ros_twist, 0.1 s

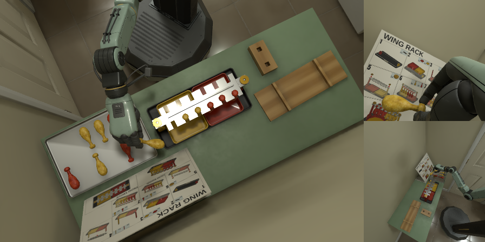R 598 382 1033, 28 41 -87, 71 52 48, 5, tips 19 40 148, 21 73 150, 8 54 77, -13 51 68. Base. Camera 564 535 2028, -9 -8 -99, -56 83 -1

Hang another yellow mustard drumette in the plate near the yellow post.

twist: {linear: {x: -0.055, y: 0.152, z: 0.064}, angular: {x: -0.27, y: -0.58, z: 1.01}}
gripper: {position: 0.000}
thumb: {thumb_x: 0.000, thumb_y: 0.000, thumb_z: 0.000}
index: {index_x: 0.000, index_y: 0.000, index_z: 0.000}
middle: {middle_x: 0.000, middle_y: 0.000, middle_z: 0.000}
ring: {ring_x: 0.000, ring_y: 0.000, ring_z: 0.000}
cmd_vel: {linear: {x: 0.000, y: 0.000}, angular: {z: 0.00}}
